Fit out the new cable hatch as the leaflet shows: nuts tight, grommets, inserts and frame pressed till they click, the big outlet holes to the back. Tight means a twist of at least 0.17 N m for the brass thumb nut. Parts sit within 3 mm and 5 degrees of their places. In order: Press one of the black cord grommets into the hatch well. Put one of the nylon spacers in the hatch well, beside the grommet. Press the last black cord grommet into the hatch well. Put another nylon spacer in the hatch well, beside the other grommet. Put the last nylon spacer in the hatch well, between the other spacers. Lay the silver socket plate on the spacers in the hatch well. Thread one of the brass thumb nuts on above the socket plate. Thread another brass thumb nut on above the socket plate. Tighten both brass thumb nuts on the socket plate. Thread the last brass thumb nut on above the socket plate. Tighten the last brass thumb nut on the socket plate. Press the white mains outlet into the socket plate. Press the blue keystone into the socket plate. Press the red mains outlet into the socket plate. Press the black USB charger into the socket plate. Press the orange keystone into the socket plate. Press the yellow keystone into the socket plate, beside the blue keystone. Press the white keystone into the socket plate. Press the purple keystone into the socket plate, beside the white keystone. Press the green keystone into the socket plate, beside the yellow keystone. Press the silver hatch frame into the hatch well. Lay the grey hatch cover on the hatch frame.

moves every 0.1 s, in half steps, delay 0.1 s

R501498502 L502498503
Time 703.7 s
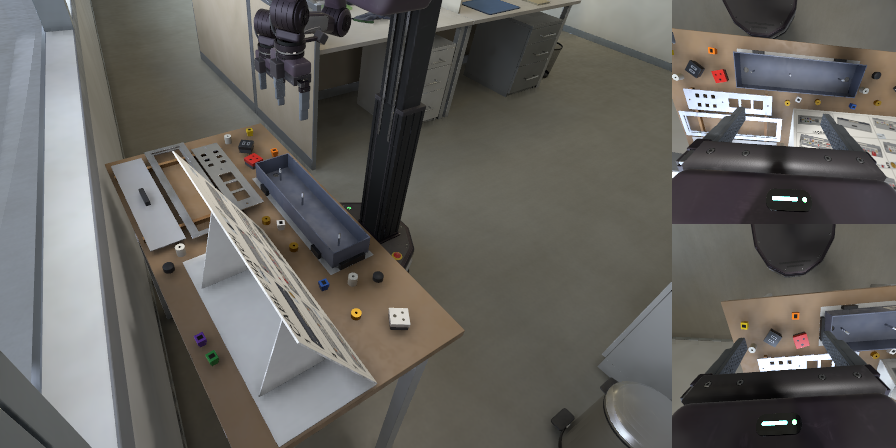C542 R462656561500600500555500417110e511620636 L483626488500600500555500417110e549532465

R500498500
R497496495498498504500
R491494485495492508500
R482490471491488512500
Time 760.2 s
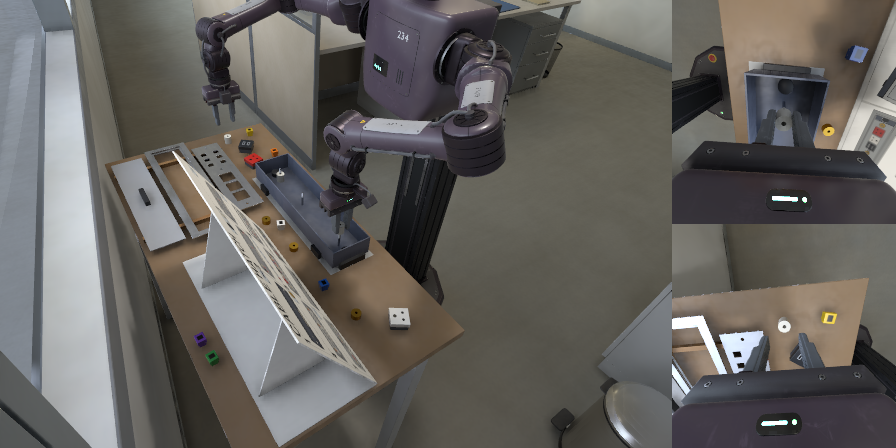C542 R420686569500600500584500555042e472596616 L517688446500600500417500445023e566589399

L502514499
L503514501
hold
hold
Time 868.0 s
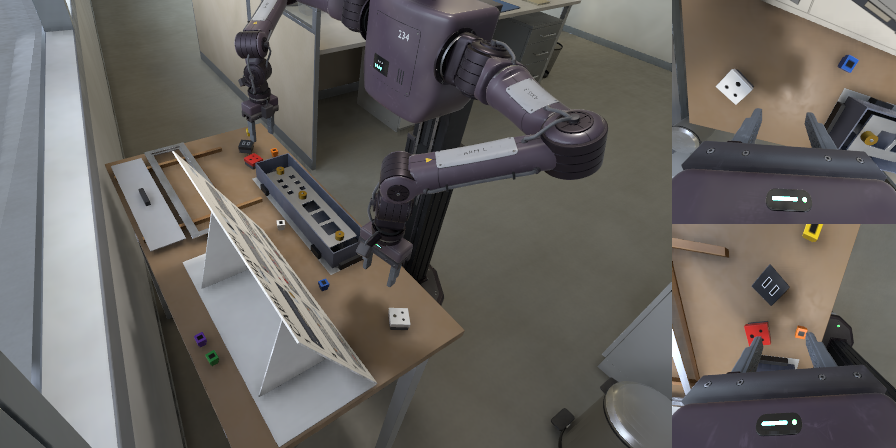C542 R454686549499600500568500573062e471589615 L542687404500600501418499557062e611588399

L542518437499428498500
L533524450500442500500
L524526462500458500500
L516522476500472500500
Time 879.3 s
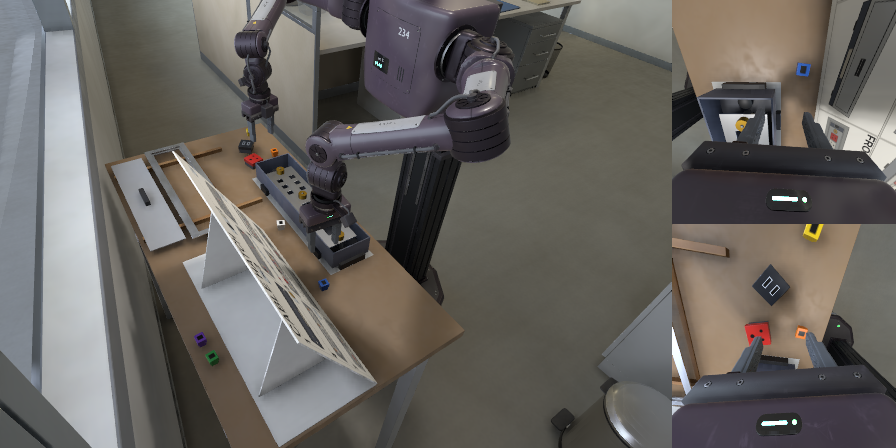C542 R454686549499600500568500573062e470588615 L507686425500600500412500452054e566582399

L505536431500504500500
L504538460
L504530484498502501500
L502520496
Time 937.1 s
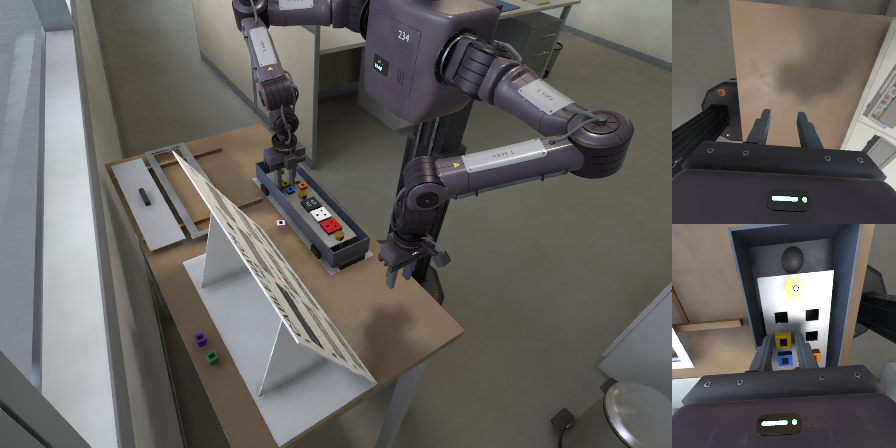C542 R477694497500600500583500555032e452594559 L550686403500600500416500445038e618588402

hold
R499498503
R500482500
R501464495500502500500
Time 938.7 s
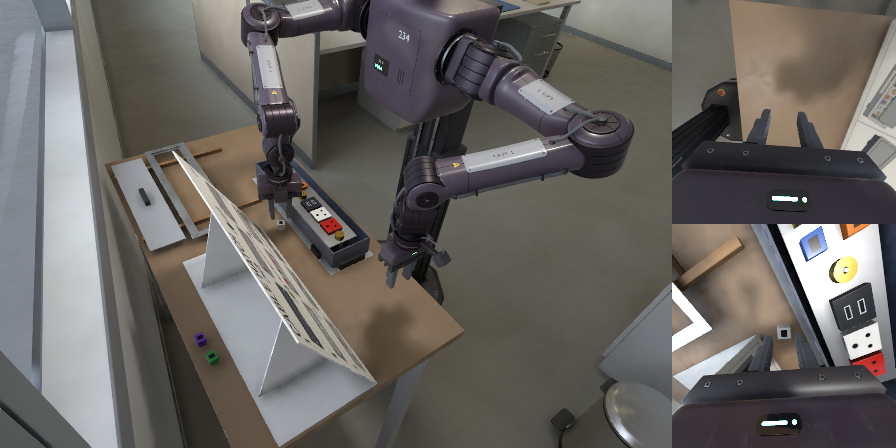C542 R477695463500600500598500519032e462592527 L550686403500600500416500445038e618588402

hold
hold
R501498502
hold
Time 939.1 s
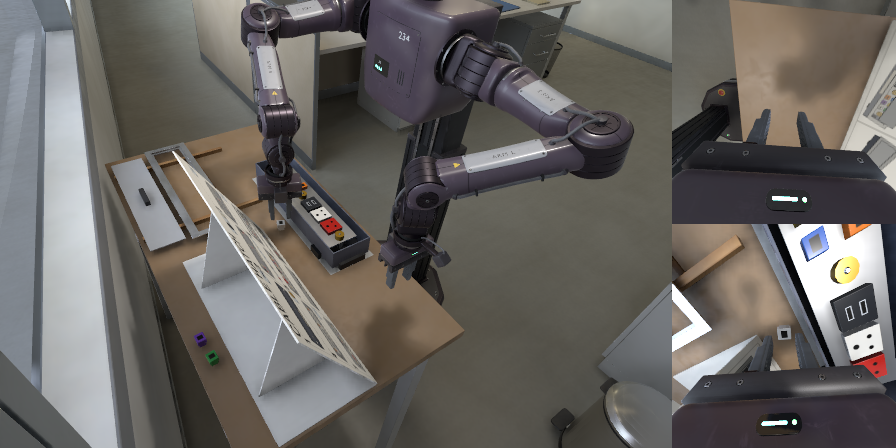C542 R477695463500600500598500519032e462592527 L550686403500600500416500445038e618588402

R501502502
R501506502
R501514502
R500526504499498498500
R500528504
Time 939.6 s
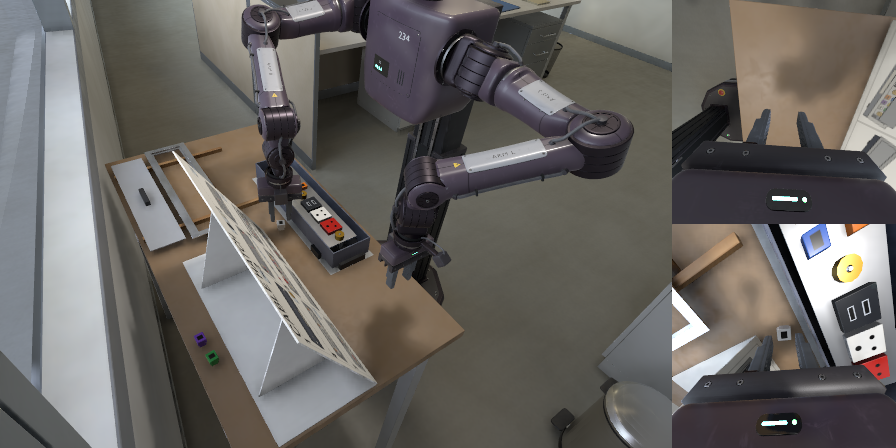C542 R477697462500600500598500519032e462594527 L550686403500600500416500445038e618588402

R499524503
R501514502
R501504502
hold
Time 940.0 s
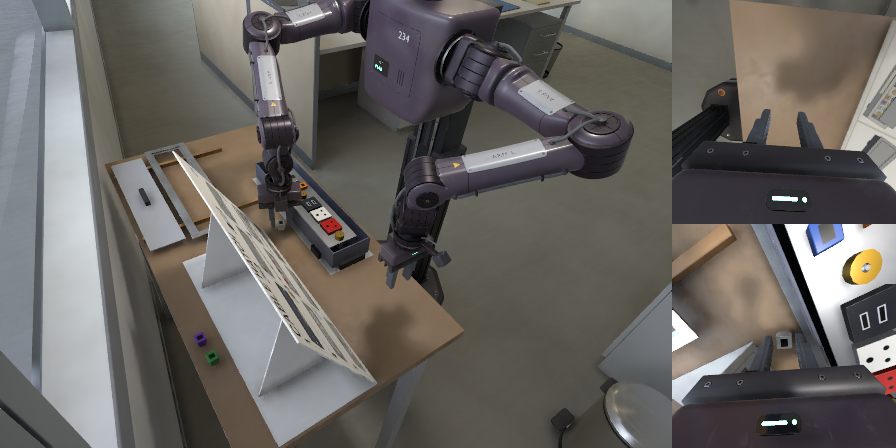C542 R477702463501600500598499520032e463597526 L550686403500600500416500445038e618588402

hold
R500500504500500500468
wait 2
R501498502
hold
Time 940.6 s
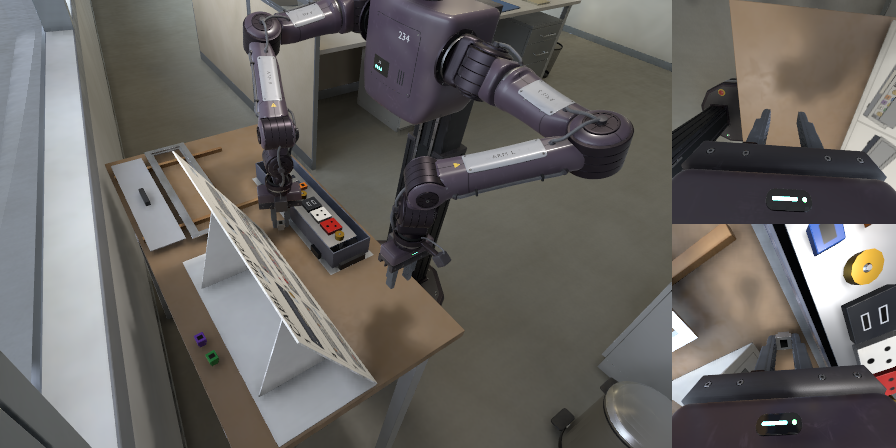C542 R477702463500600500598500520021e463597526 L550686403500600500416500445038e618588402

hold
R499494503
R499480503
R502462503
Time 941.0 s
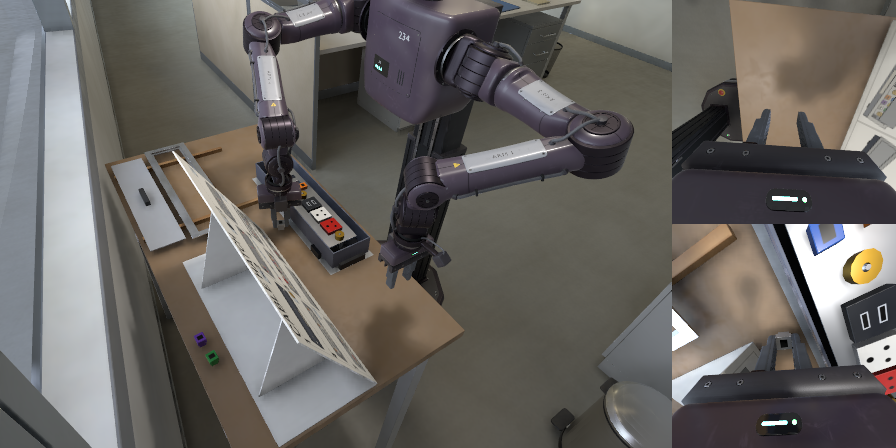C542 R477702463500600500598500520021e463597526 L550686403500600500416500445038e618588402

R503434505
R502414511500498500500
R504422530500494500500e484450528
R505446555500488500500
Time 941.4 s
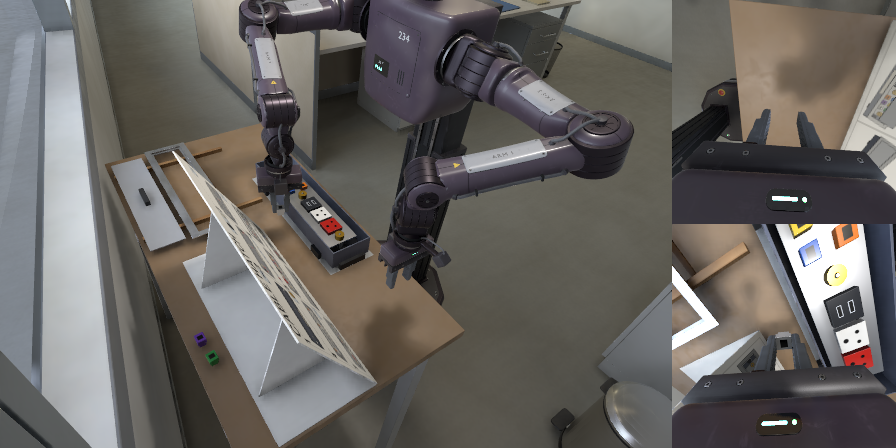C542 R477685465500600500597500522021e459587532 L550686403500600500416500445038e618588402

R507474585500482500500
R509492609500476500500
R513498626500472500500
R514500632502470499500e483486599
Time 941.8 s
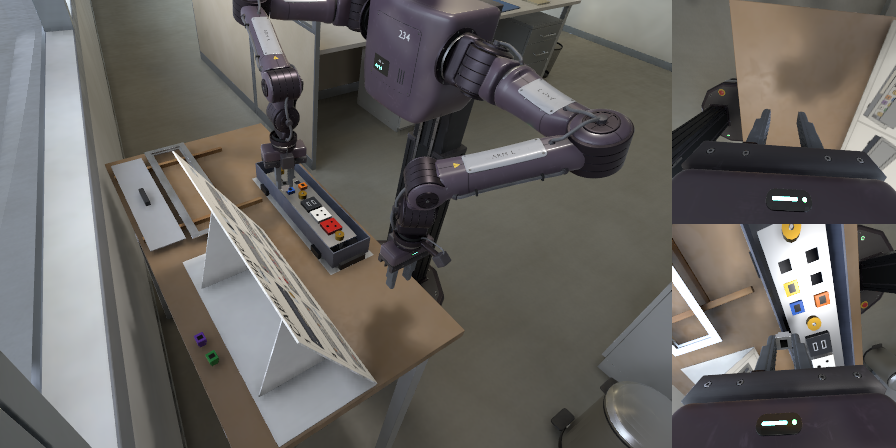C542 R479682484500600499593501536021e454584545 L550686403500600500416500445038e617587401

R515500617502472499500
R511500592500478500500
R507504561501486502500
R503510536503492501500
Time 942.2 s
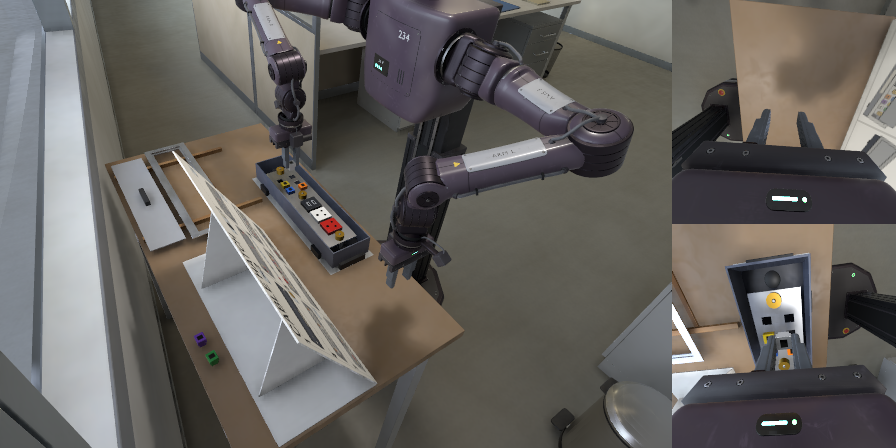C542 R481682508499600499584501554021e452582568 L550685403500600500416500445038e618588402

R501520518
R501528506
R501526502
R499520503
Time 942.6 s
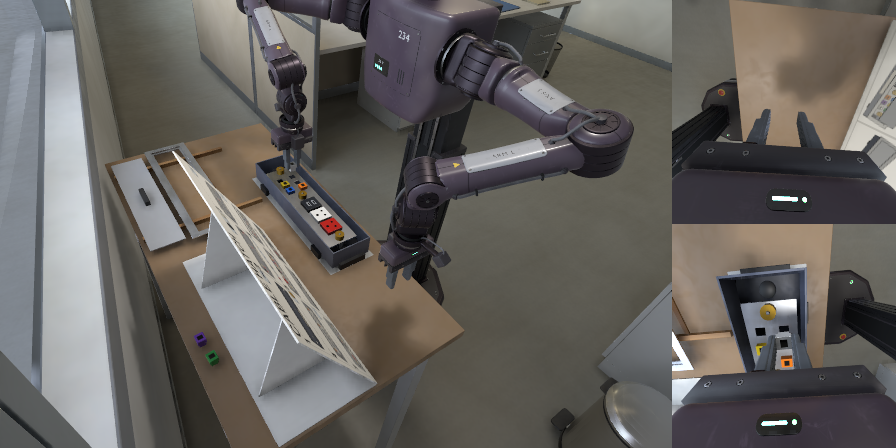C542 R481687510499600501583500555021e452584568 L550686403500600500416500445038e618588402

R499510503
hold
hold
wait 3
R502506503
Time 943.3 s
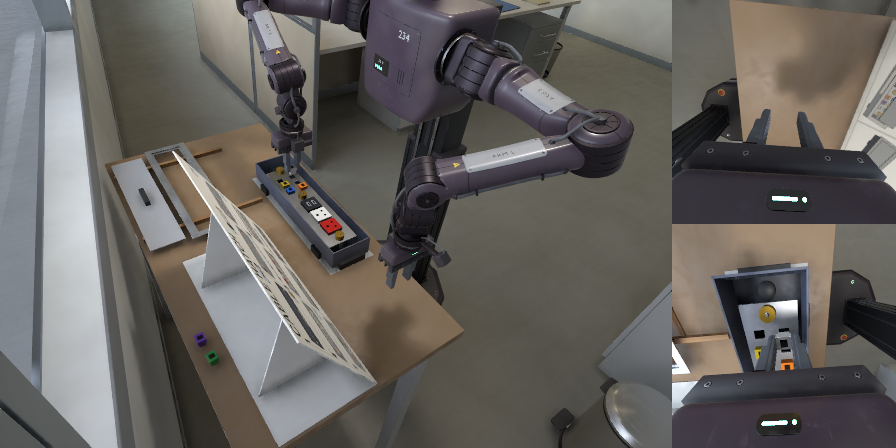C542 R481689510499600500583500555021e452585568 L550686403500600500416500445038e618588402

R502514503499500498500
R499516503
R499514503
R499508503
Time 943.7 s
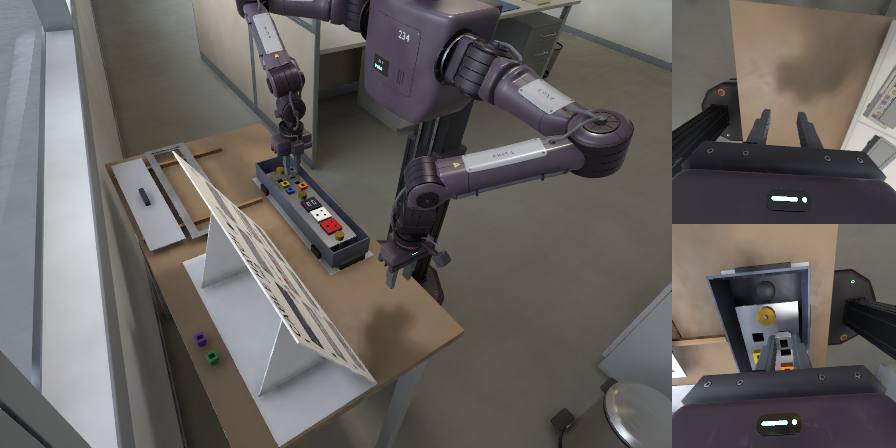C542 R481692510500600500583500555021e452587568 L550686403500600500416500445038e618588402

hold
R500502500
hold
R503502501
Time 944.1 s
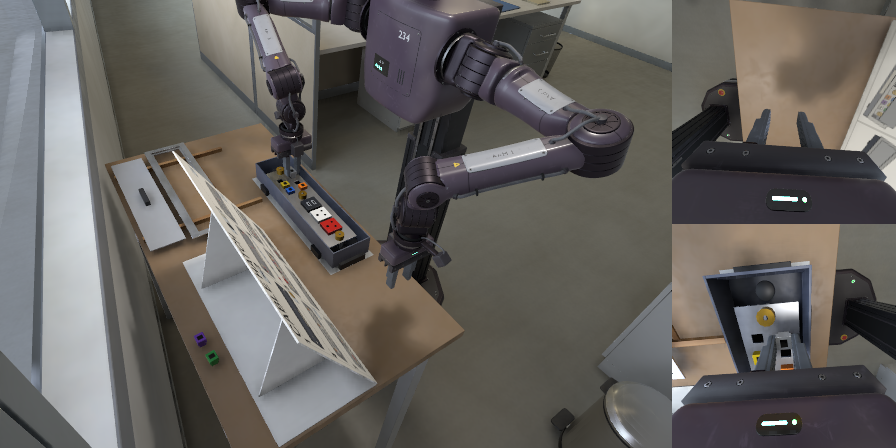C542 R481692510500600500583500555021e452588568 L550686403500600500416500445038e618588402

R504504502
R502504503
R501504506
R500506504
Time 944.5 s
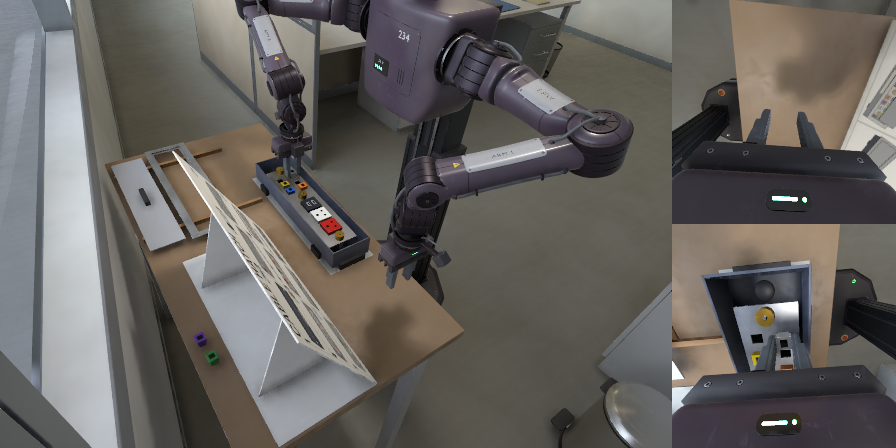C542 R481693510500600500583500555021e452588568 L550686403500600500416500445038e618588402

R499508503
hold
hold
hold
R499508503
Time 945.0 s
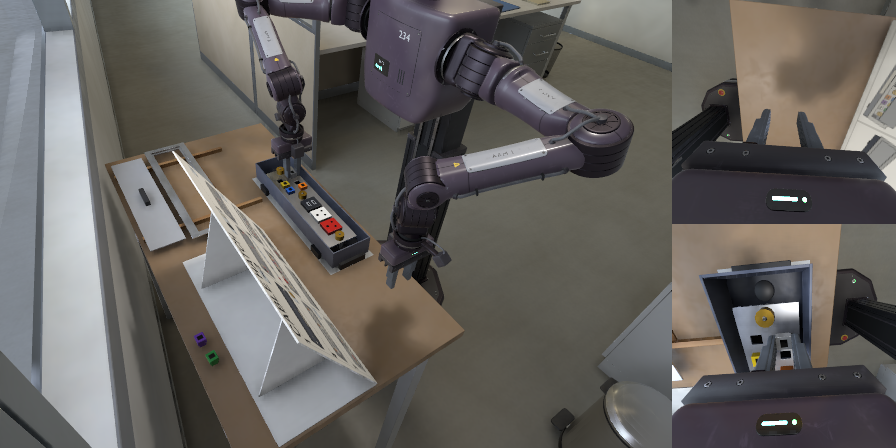C542 R481694510500600500583500555021e452588567 L550686403500600500416500445038e618588402

R499514503e498502492
R499518503
R499520503
hold
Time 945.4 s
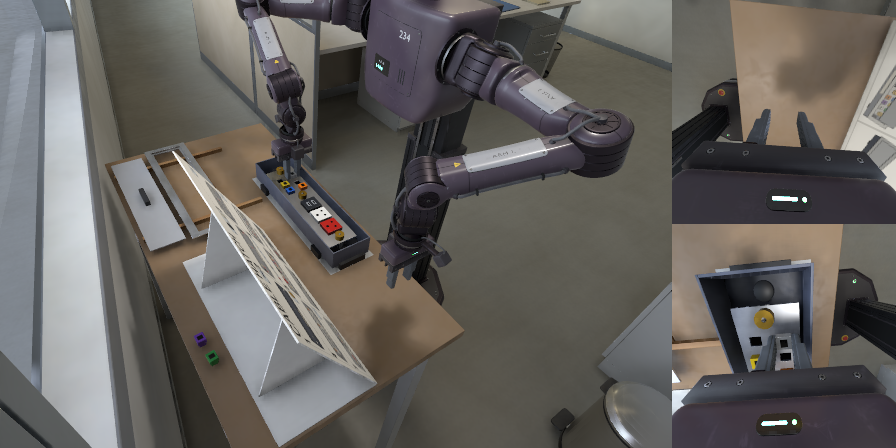C542 R481695510500600500583500555021e452588567 L550686403500600500416500445038e617588401

hold
R499510503
R501506502
R501500502
R501496502
hold
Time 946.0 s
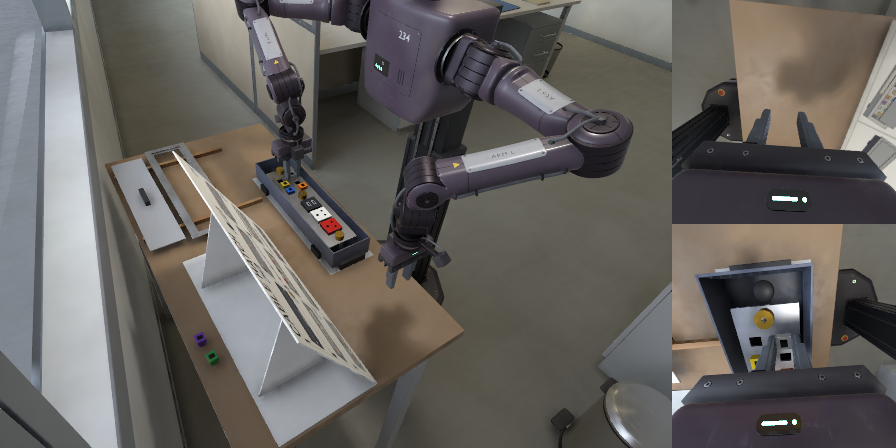C542 R481695510500600500583500555021e452589566 L550686403500600500416500445038e617588401

hold
R501496502498500501517
hold
hold
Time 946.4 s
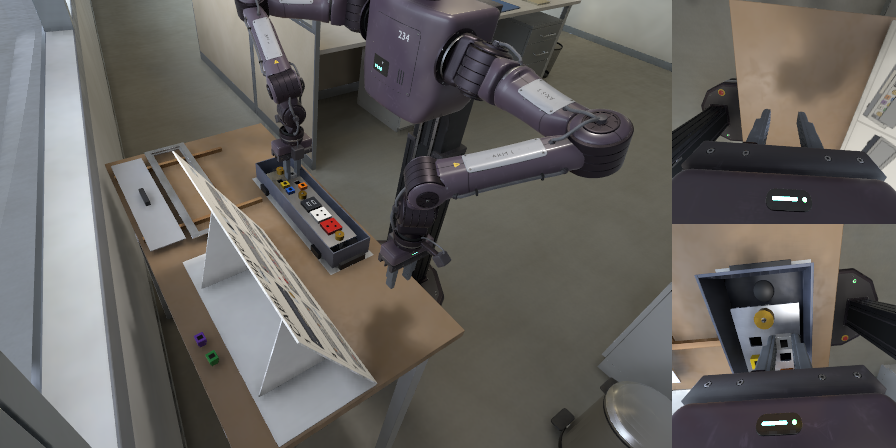C542 R481695510500600500583500555021e452589567 L550686403500600500416500445038e618588402

hold
hold
hold
R499492503500496500500
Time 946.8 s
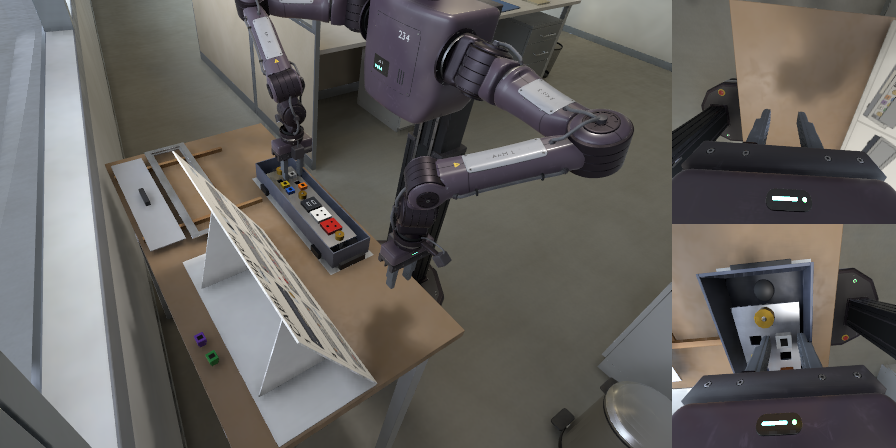C542 R481695510500600500583500555038e452588567 L550686403500600500416500445038e618588402

R499476503500490500500
R498462501500478500500
R496450500500464500500
R493454497500452500500
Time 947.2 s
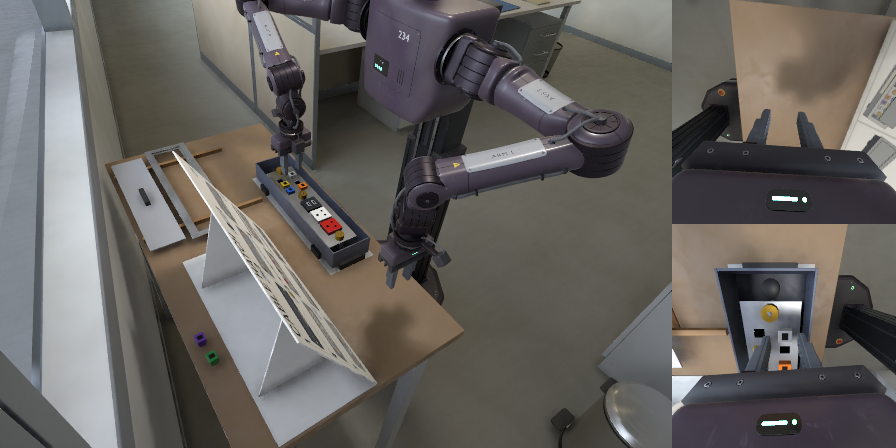C542 R481687509500600500573500568038e452584569 L550686403500600500416500445038e618588402

R491474496500440500500e502472496
R491490496500438500500e502478492
R492496498500444500500
R495498499500458500500
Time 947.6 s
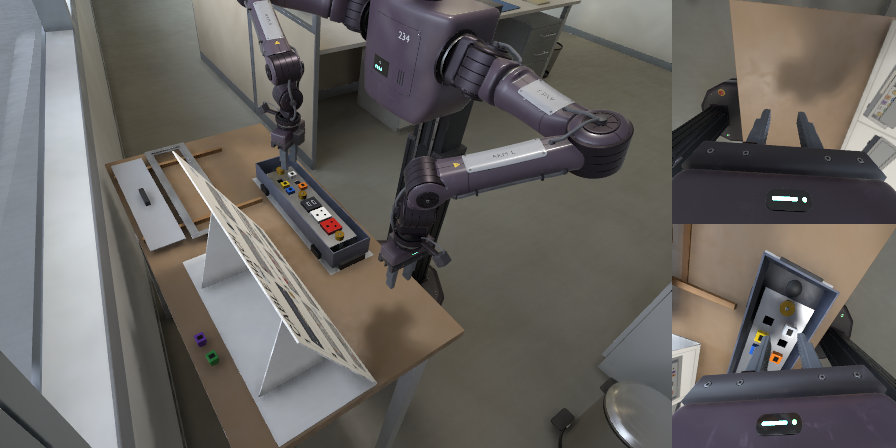C542 R479683508500600500541500591038e452579568 L550686403500600500416500445038e618588402

R497500499500474500500
R498500501500486500500
hold
hold
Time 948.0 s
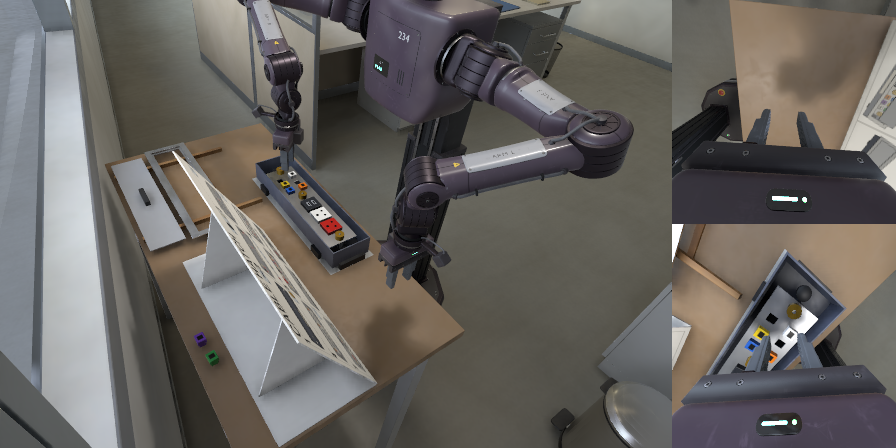C542 R478683508500600500523500597038e452578567 L550686403500600500416500445038e618588402

hold
R501496502 L499496503
R501488502e499488498 L499486503e495488499
R499476503e499474498 L502474503e496474498
R500466504e499464498 L502464503e495462499
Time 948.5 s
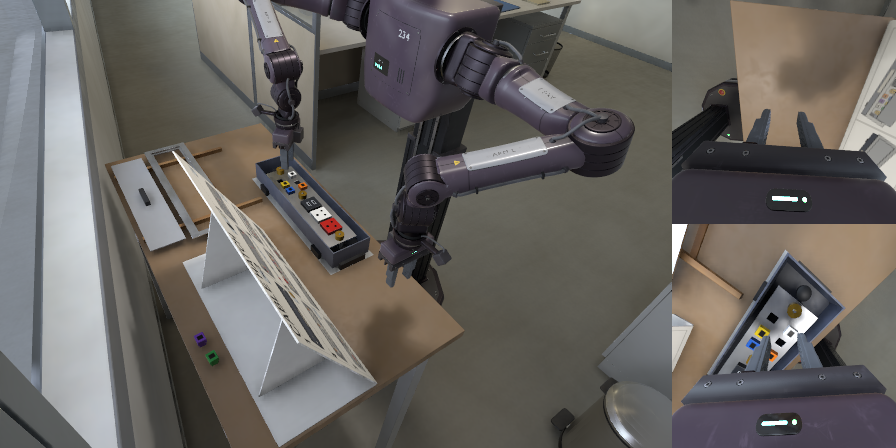C542 R478680508500600500524500597038e452575567 L550683403500600500416500445038e618585402

R502456503e500456500 L501454502e495456499
R502446503e501454502 L501446502e497458499
R501450502e501458502 L499450503e497460499
R501462502e500464500 L500460504e495464499
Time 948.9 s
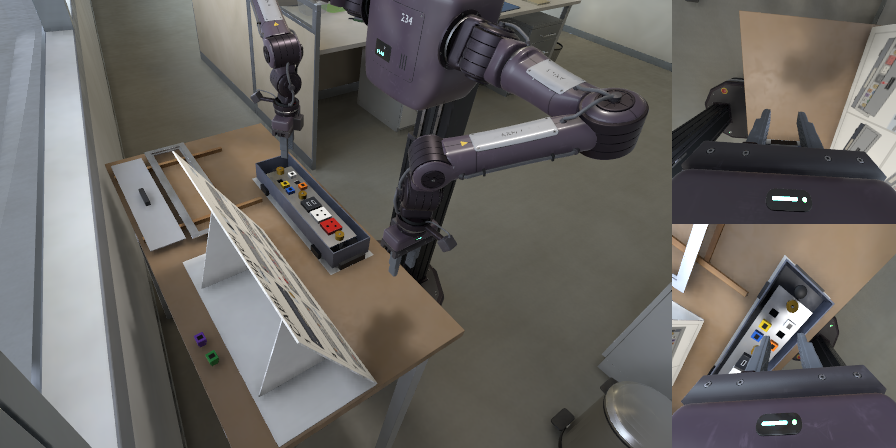C542 R478670508500600500524500597038e452566568 L550672403500600500416500445038e618576402

R502470503e499470498 L501468502e495468499
R501466502e499466498 L501466502e495464496
R499464503e499464498 L501462502e495462499
R500460504e500462500 L500458504e495460499
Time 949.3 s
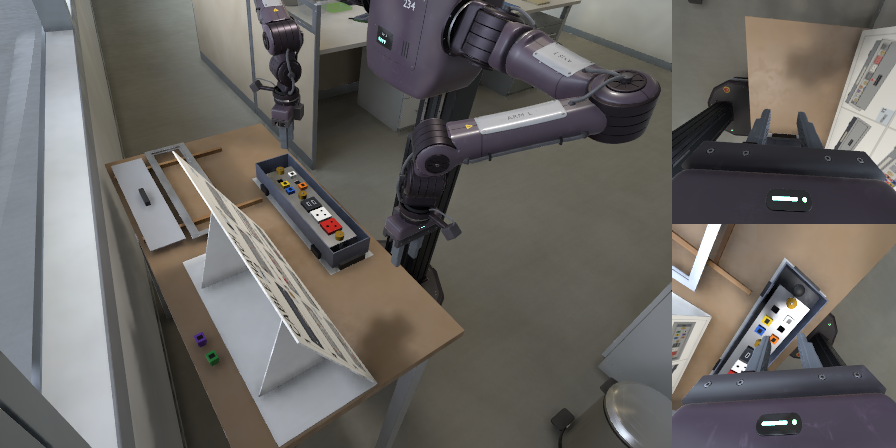C542 R478663508500600500524500597038e452560568 L550666403500600500416500445038e618571402

R502462503e500464500 L502462503e495460499
R501468502e499468498 L501466502e493464497
R501466502e499468498 L501466502e495466499
R499466503e499466498 L502466503e493464497
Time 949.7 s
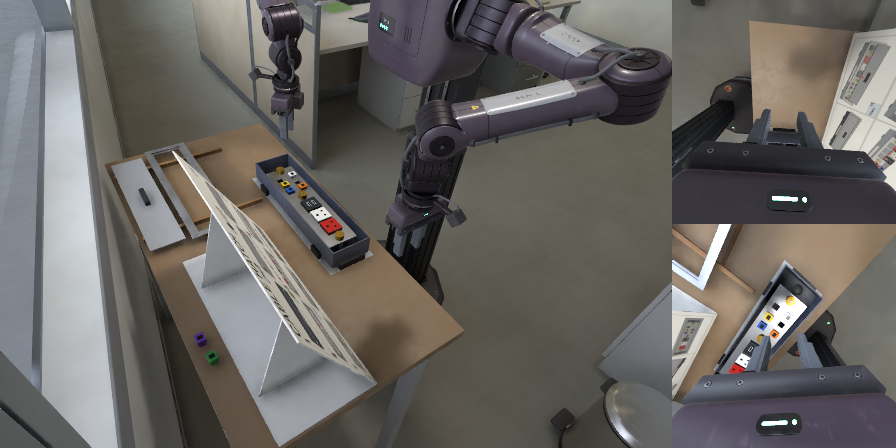C542 R478654508500600500524500597038e452550568 L550657403500600500416500445038e618561402

R500462504e499462498 L500460504e493460497
R502456503e500458500 L500454504e495456499
R502458503e500462500 L501458502e495460499
R502464503e499466498 L501464502e493464497
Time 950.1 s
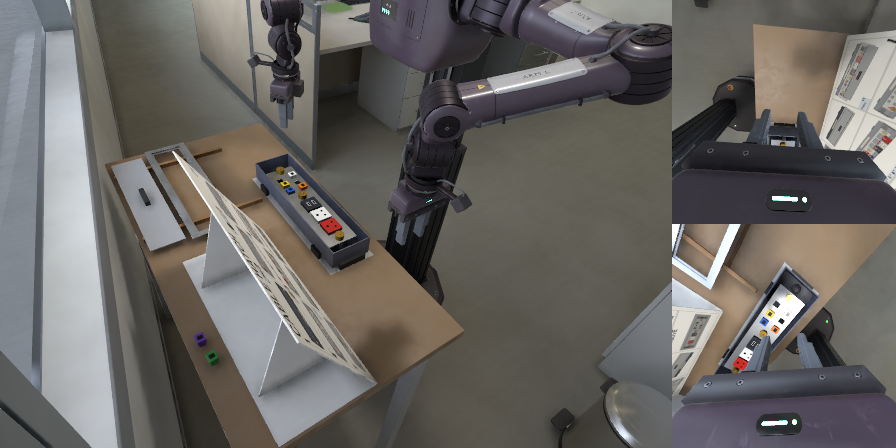C542 R478646508500600500524500597038e452542568 L550648403500600500416500445038e619552402

R501470502e500466496 L502468503e492460495
R499478503e499470494 L499476503e491464496
R499488503 L499486503e491480496
hold
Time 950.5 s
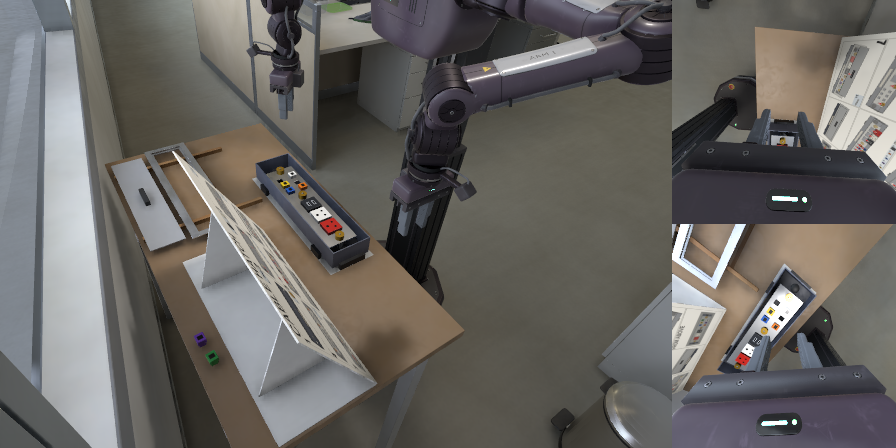C542 R478641508500600500524500597038e452536567 L550643403500600500416500445038e618546402

L501498502
hold
hold
hold
B502500504
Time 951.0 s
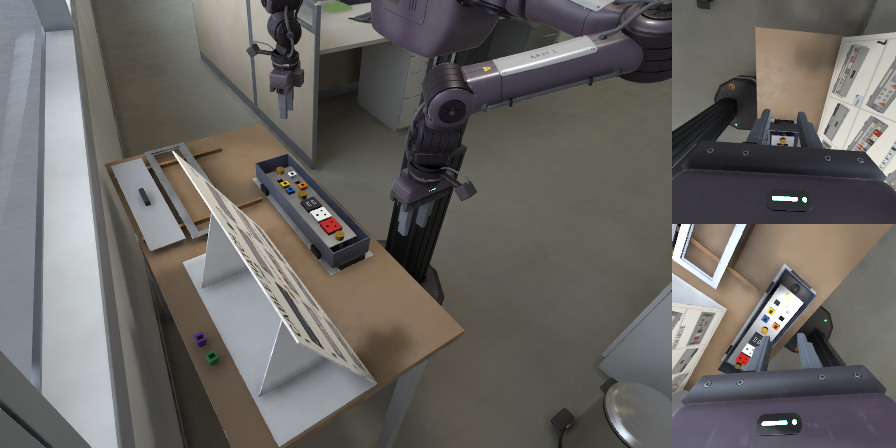C542 R478641508500600500524500597038e452536567 L550643403500600500416500445038e618546402

B506501513
B512503525
B517505536
B522506545
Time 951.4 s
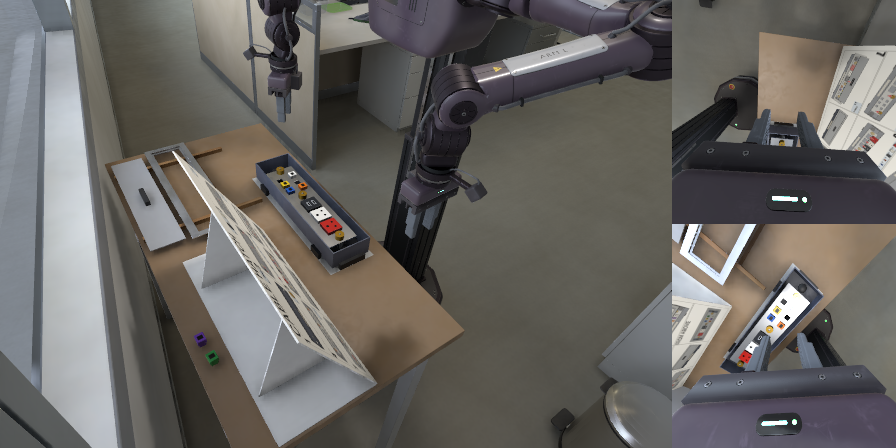C542 R476641498500600500517500599038e447536555 L555643399500600500420500440038e623546401

B526506553
B530507561
B532509568
B534510573
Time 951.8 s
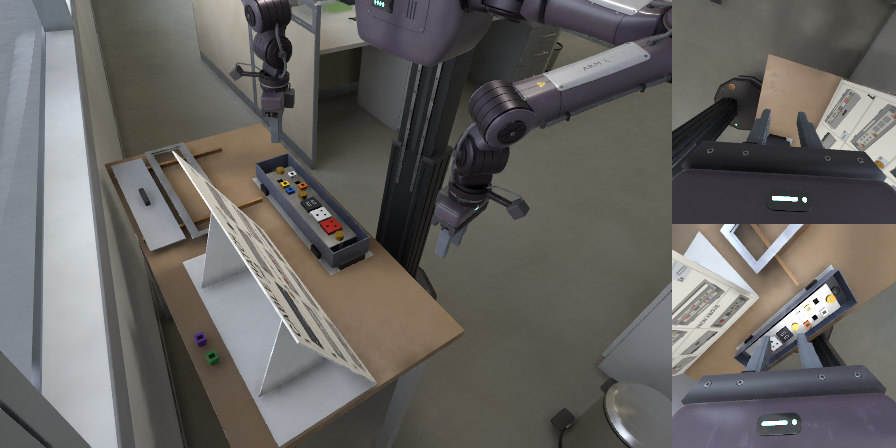C542 R474641475500600500501500600038e438536531 L568643388500600500431500428038e633546402

B535510575
B537510576
B537511577
B536510576
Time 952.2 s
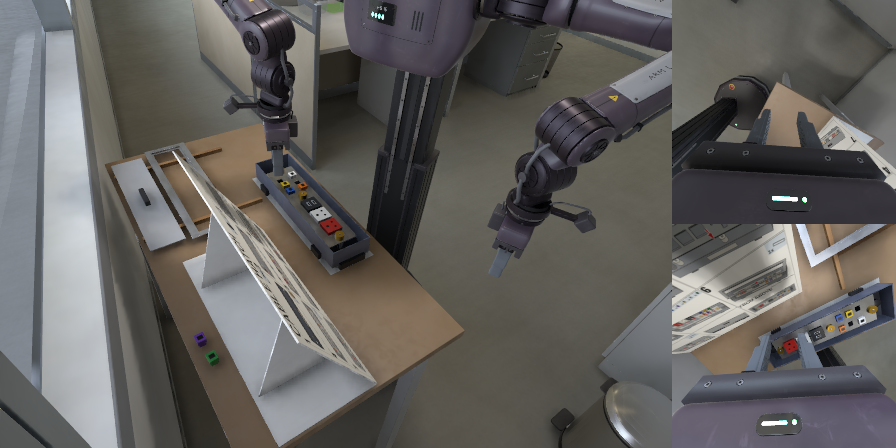C542 R479641440500600500478500598038e430536488 L590643378500600500449500414038e650546407

B534510572
B532509567
B529508560
B525506553
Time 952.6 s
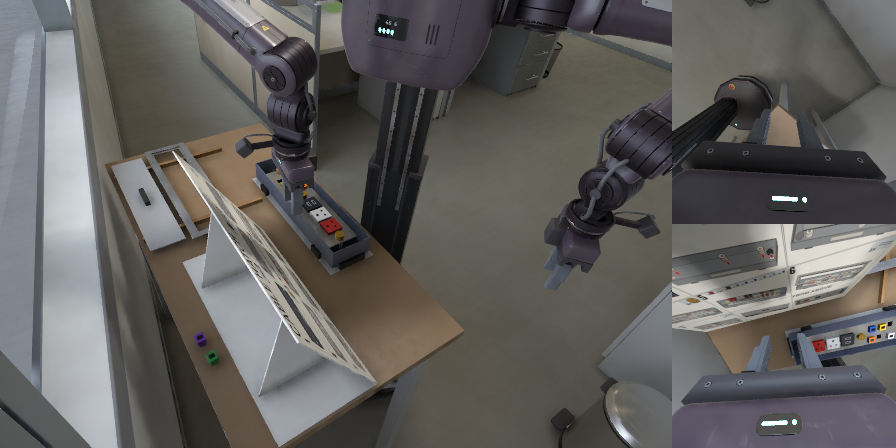C542 R491641410500600500457500590038e433536445 L613643373500600500469500405038e665546415

B521505545
B516504535
B511503524
B506501513
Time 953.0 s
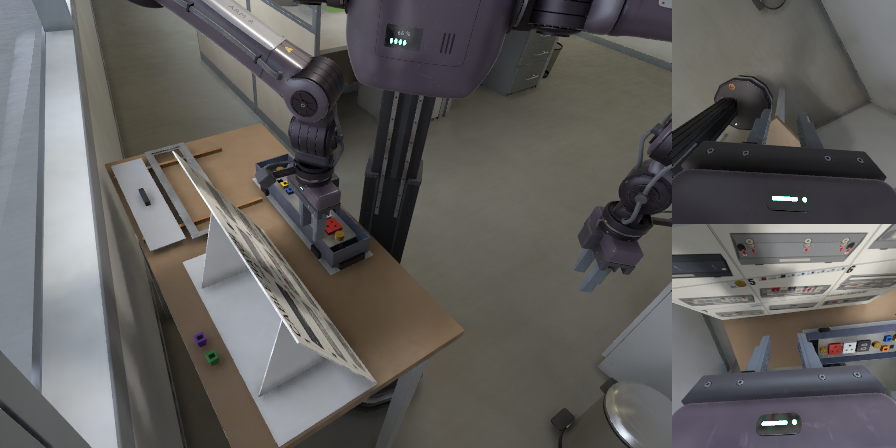C542 R501641394500600500446500584038e439535419 L626643373500600500482500402038e674546422

hold
hold
hold
hold
